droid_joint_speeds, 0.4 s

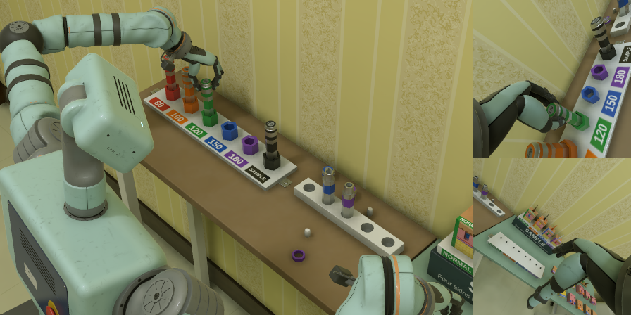R joints 129 134 -83 118 139 -107 47, 317 -471 329, 0 0 -100, 100 0 0, 81, tips 13 -10 103, 18 89 104, 3 90 105. L joints 59 97 -54 102 109 -53 20, 518 410 123, -1 0 -100, -96 28 1, 20, tips 13 -23 104, 20 -56 105, 5 -56 105. Torso joints 224. Base. Camera -212 -875 1237, 39 63 -67, 82 -57 -5

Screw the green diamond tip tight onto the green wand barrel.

[0.00, 0.00, 0.00, 0.00, 0.00, 0.00, 0.00, 0.00, 0.000, 0.000, 0.000, 0.000, 0.000, 0.000, 0.000, 0.000, 0.000, 0.06, -0.44, 0.17, -0.89, 1.51, -1.18, -2.21, 0.93, 0.000, 0.000, 0.000, 0.000, 0.000, 0.000, 0.000, 0.000, 0.000, 0.001, 0.000, 0.000, 0.000]
